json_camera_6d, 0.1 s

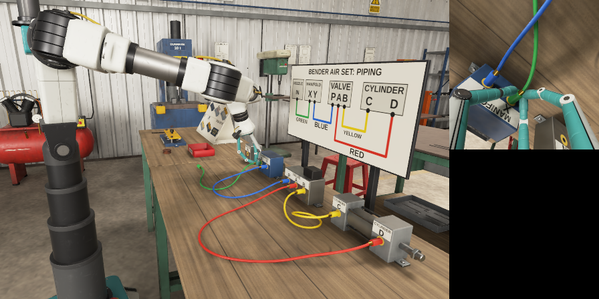R 127 53 1216, 30 86 41, -52 -22 83, 6, tips 0 -20 198, 2 1 199, -5 2 200. Camera 419, 0 -96 -27
{"arm": {"position": [0.127, 0.053, 1.216], "rotation": [-0.802, 0.459, -0.382, -0.519, -0.220, 0.826], "gripper": 0.006, "thumb": [0.000, -0.020, 0.198], "index": [0.002, 0.001, 0.199], "middle": [-0.005, 0.002, 0.200]}}

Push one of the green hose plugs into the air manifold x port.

{"arm": {"position": [0.124, 0.053, 1.217], "rotation": [-0.804, 0.456, -0.382, -0.519, -0.221, 0.826], "gripper": 0.006, "thumb": [0.000, -0.026, 0.198], "index": [0.000, 0.000, 0.197], "middle": [-0.002, 0.001, 0.198]}}
